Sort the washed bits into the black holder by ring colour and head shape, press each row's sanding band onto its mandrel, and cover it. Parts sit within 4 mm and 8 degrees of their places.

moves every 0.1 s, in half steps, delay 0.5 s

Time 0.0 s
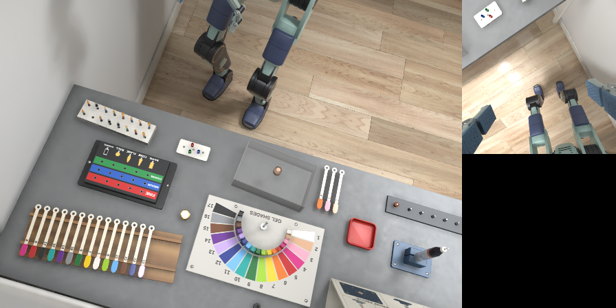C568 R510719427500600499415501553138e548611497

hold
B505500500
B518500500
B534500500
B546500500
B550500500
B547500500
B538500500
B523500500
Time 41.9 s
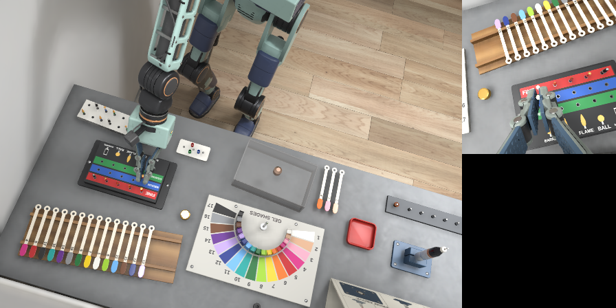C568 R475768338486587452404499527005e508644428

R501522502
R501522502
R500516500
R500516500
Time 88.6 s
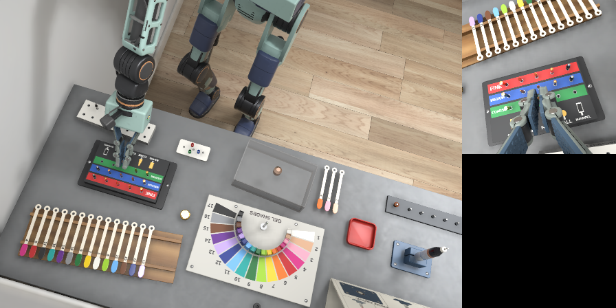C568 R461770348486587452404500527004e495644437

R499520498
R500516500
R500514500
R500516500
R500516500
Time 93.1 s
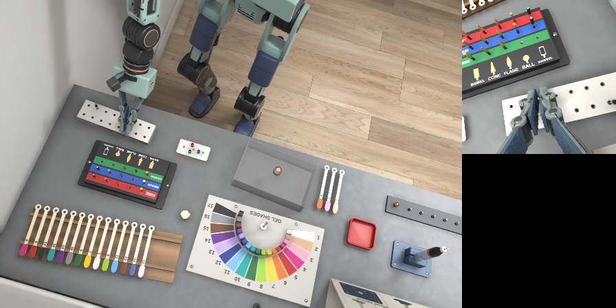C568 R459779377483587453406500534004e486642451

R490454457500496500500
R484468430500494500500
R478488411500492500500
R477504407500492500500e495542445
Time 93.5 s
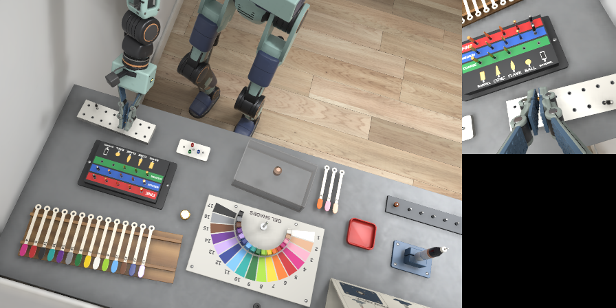C568 R459774377483586453406500534004e488638453

R480518423
R488526445498496501500
R494528473
R498524492
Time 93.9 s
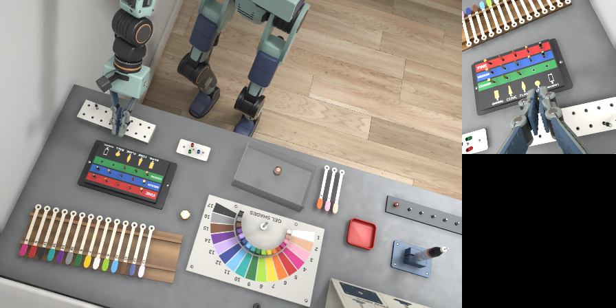C568 R457763366485587453405500531004e492635452

R500514500
hold
hold
hold
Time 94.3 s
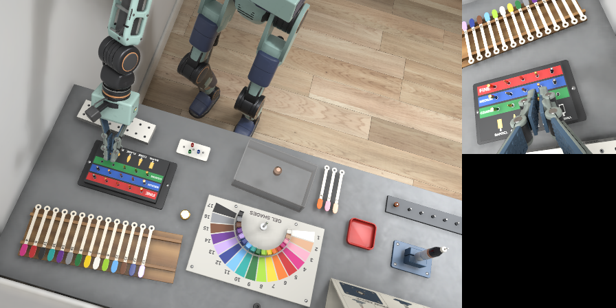C568 R453767351487587452404500527004e491644442

R500510500
R500520500
R500520500
R498514501
R501514502
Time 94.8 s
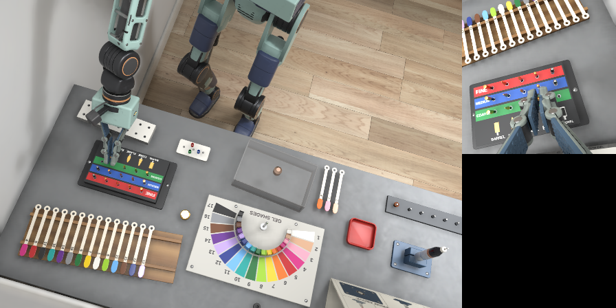C568 R453770351487587452404500527004e489647440

R500516500
R501516502
R501514502502500499510
R501510502502500499507
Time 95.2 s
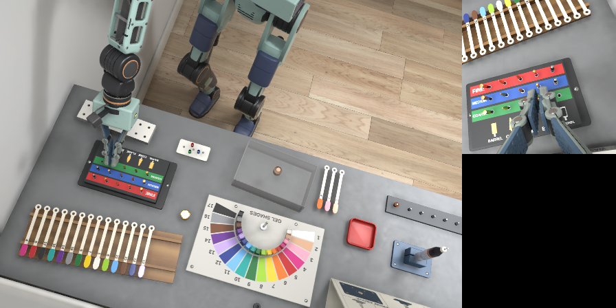C568 R453773351487587452404500527004e488649439

hold
hold
R499496498
R499480498
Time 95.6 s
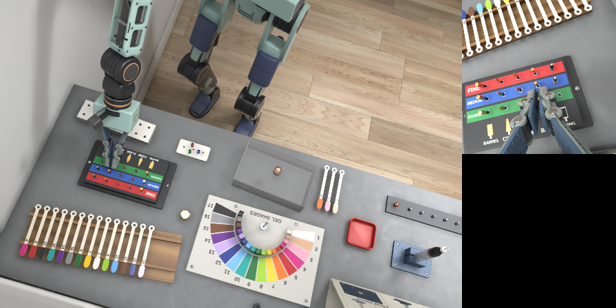C568 R453776351487586451404500527004e487651439

R500464500
R499458502
R498460507500502500500
R491468526500504500500
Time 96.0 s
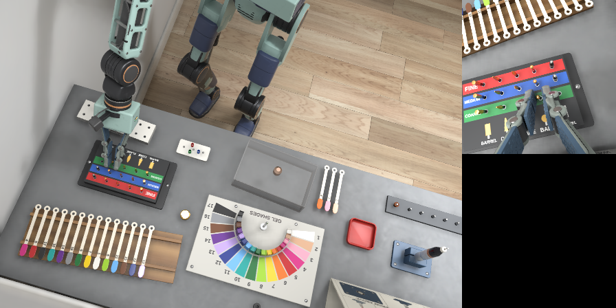C568 R453777351487587452404500527013e487652438

R483478551500506500500
R474488574500512500500
R467498589500516500500
R465504595500518500500
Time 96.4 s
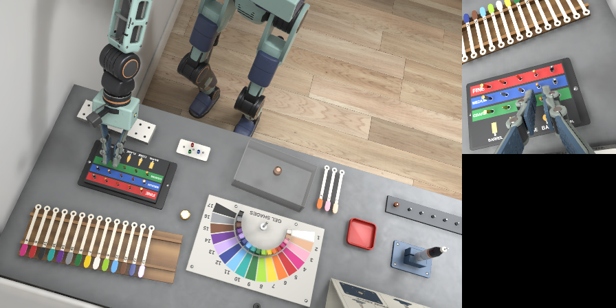C568 R453771351487587452404500527013e489648440

R466506597500516500500
R468508591500516500500
R470508582500518500500
R476514567502512499500
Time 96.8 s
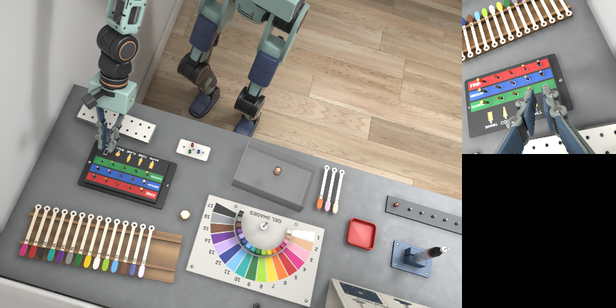C568 R449766361484587453405500532013e489641447

R483516549502506499500
R489518526
R496516509
R500510500
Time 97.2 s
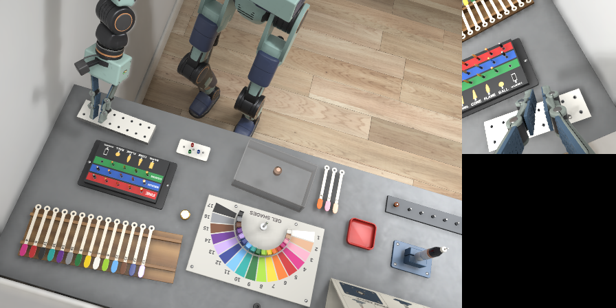C568 R442767382478586455410500544013e486637459

hold
hold
R500512500
R500524500
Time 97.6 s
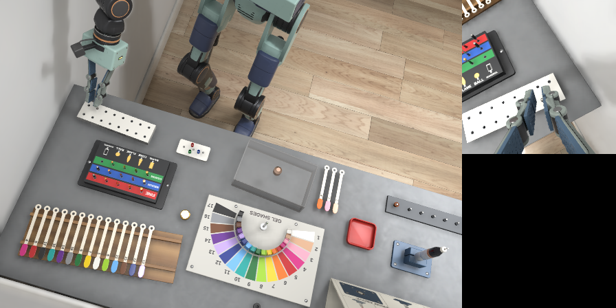C568 R438770393475587457413500550013e483637465

R500526500
R500518500
R498508501
hold
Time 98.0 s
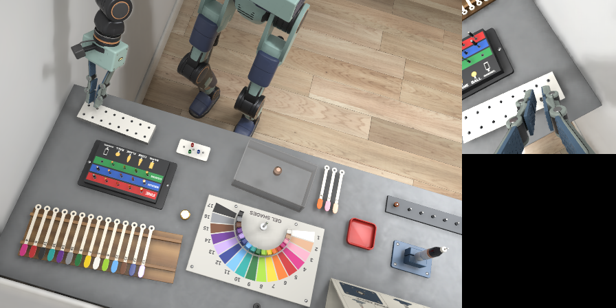C568 R438771393475587457413500550013e482638464

hold
R500500500500500500487
hold
hold
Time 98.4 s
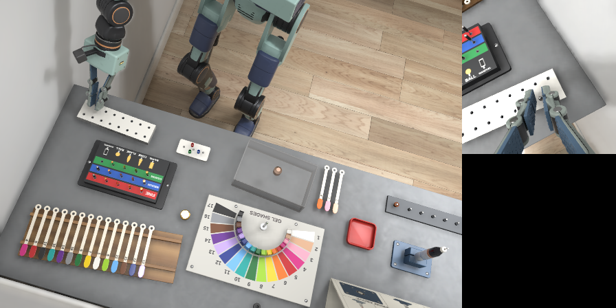C568 R438776393475587457413500550013e480641463

hold
hold
hold
R500498500
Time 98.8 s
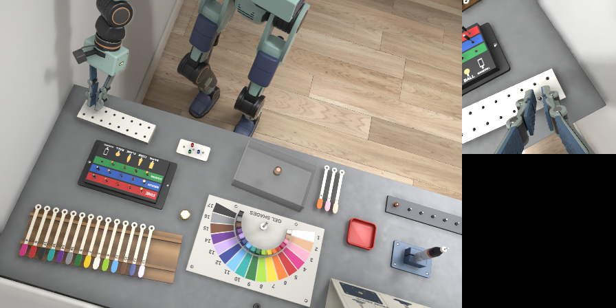C568 R437776393475587457413500550013e480641463

R500482500
R500462500
R501448498
R504448491
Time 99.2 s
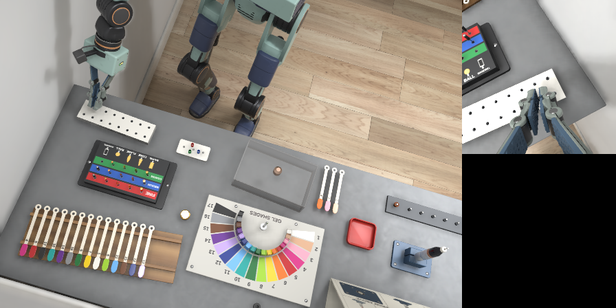C568 R437776393475587457413500550004e480641463

R505454474500496500500
R509464452500492500500
R512476428500488500500
R516488410500482500500
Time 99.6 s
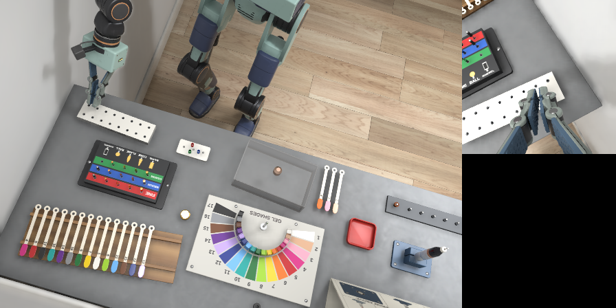C568 R437771393475587457413500550004e482638464

R518496403500480500500
R518502405498482501500
R518506410498482501500
R516512420498484501500
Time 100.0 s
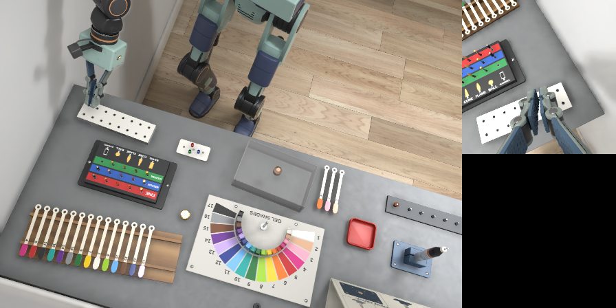C568 R439762387476587456412500547004e488633463

R510520441498490501500
R507526460
R503524482
R501520496500500500500
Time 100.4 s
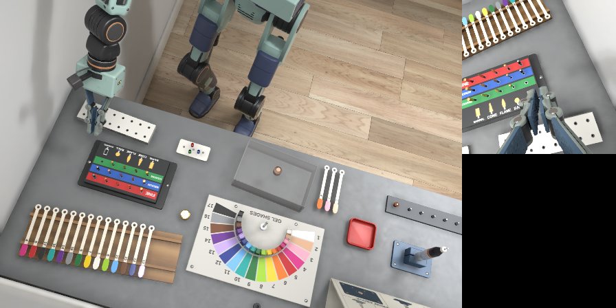C568 R443761365483587453406500533004e488638453

hold
R500502500
hold
hold
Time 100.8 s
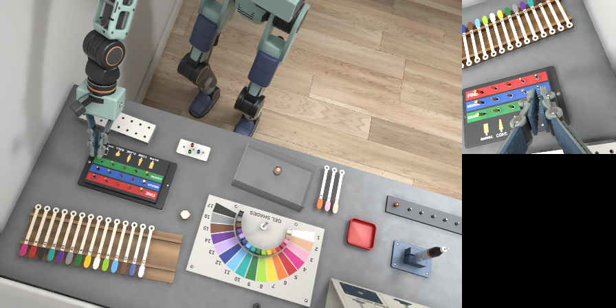C568 R445765353487587452404500527004e486646445

R500510500
R500520500
R500520500
R500516500
R500514500
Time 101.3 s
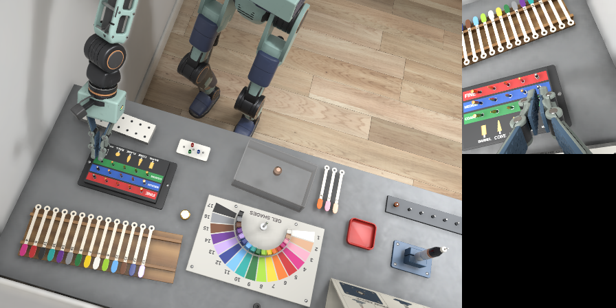C568 R445767353487587452404500527004e485648444

R500516500
R500516500
R500514500500500500510
R500508500500500500507
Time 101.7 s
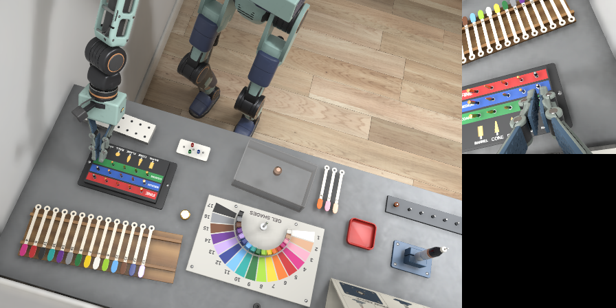C568 R445771353487587452404500527004e485649443

hold
hold
R500498500
R500482500
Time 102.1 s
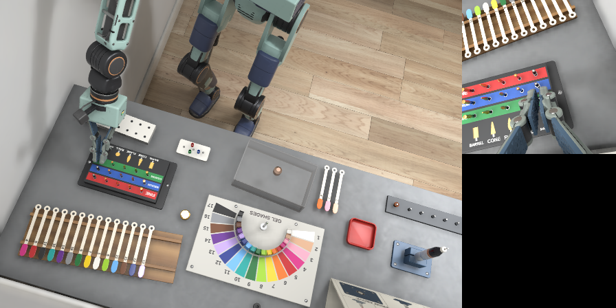C568 R445774353487587452404500527004e484652442

R501464502
R507460502
R518468503500502500500
R543476506504508499500
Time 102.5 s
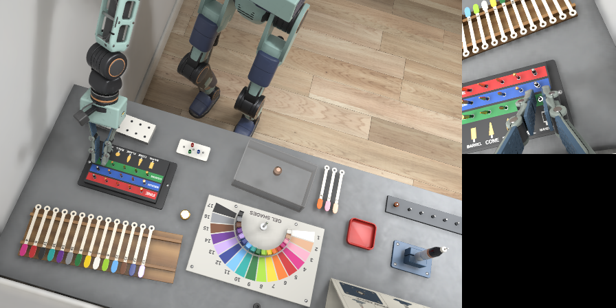C568 R445775353487587452404500527013e483652442

R572482510505516496500
R591492513507522496500
R596500516509524495500
R603502516509524495500
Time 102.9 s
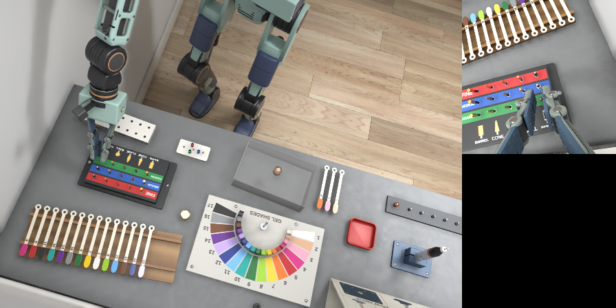C568 R446769353486587452404500527013e485648444

R603502516510522497500
R603504518510522497500
R604506516509524495500
R594512514509524495500
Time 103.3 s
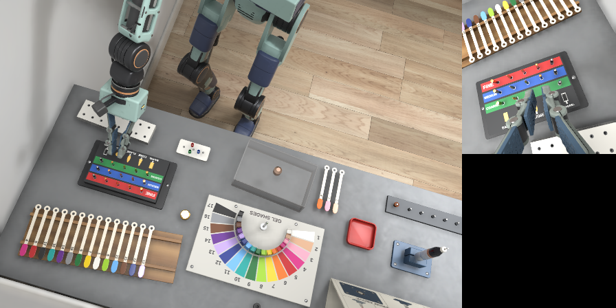C568 R457765355484588455406501535013e499639439

R585518513509522495500
R563528509508514498500
R541534505
R520532503
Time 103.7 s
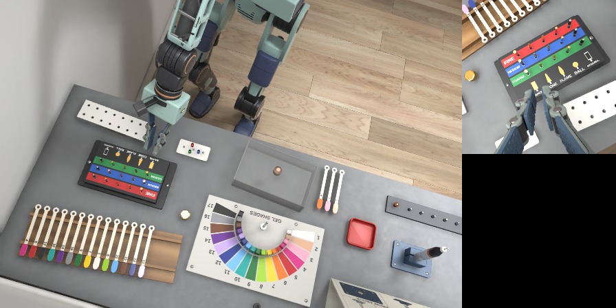C568 R483766359480591465415501552013e524633431

R507524502
R500512500
R500504500
hold
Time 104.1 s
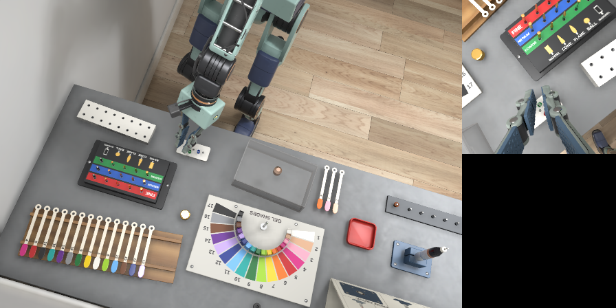C568 R500769361478594473424501564013e543634426

hold
R501512502
R503522503
R503526503
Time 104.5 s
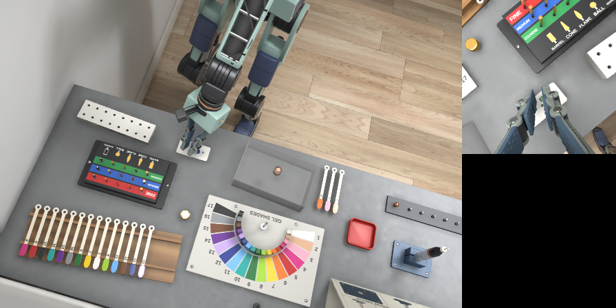C568 R504775362477594474424500565013e545637423

R501522502
R500518500
R500514500
hold
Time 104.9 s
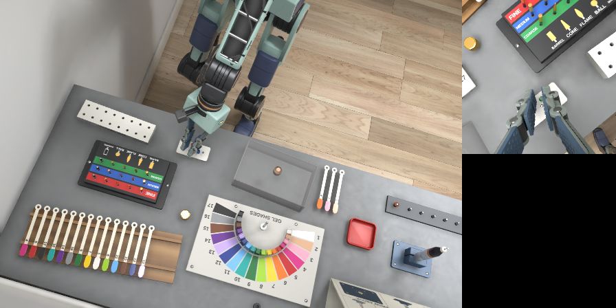C568 R504777363478594474424500565013e544638423

hold
hold
R500500500500500500487
hold
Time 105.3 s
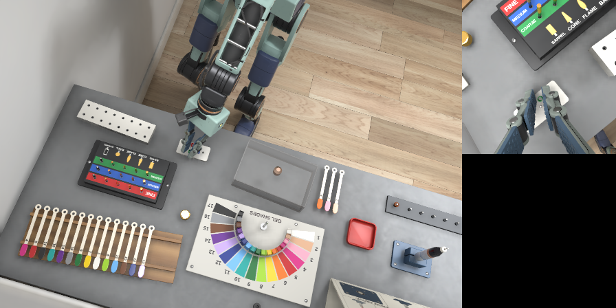C568 R504782363478594474424500565013e544641420

hold
hold
hold
hold
R500490500
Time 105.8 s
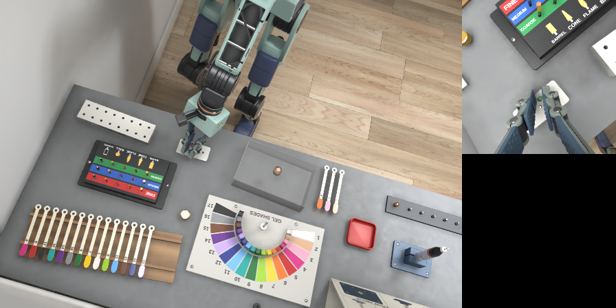C568 R504782363478594474424500565011e543641420

R500472500
R498454499
R491444498
R474446495500498500500
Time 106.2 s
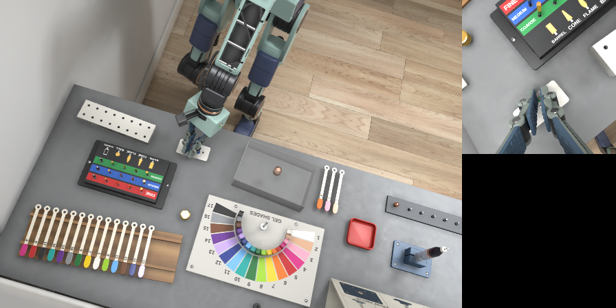C568 R504782363478594474424500565007e543641420

R452456491500490500500
R430470487500484500500
R412484484500480500500
R403494482499478498500
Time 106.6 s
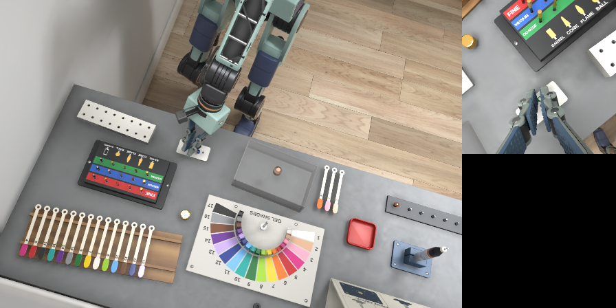C568 R504776363478594474424500565007e544638423

R401500483499478498500
R401500483500478500500
R403500482498478501500
R405502482498478501500e420536511
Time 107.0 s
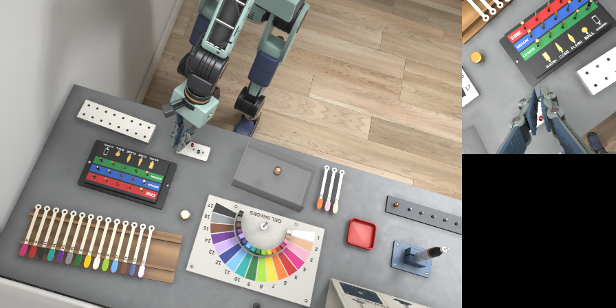C568 R494767361479594473420500560007e536633428

R406504484498478501500
R418506484500480500500
R432508488500486500500
R454510492498492501500
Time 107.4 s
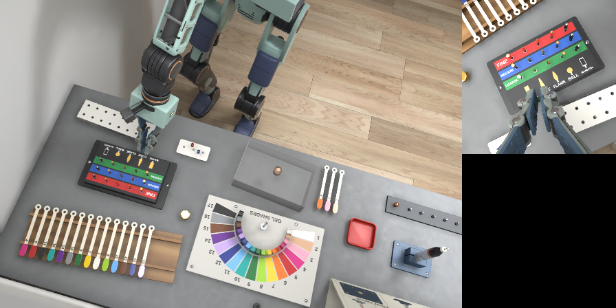C568 R472766357485594470411500546007e515637431

R476512495
R489510497
hold
hold
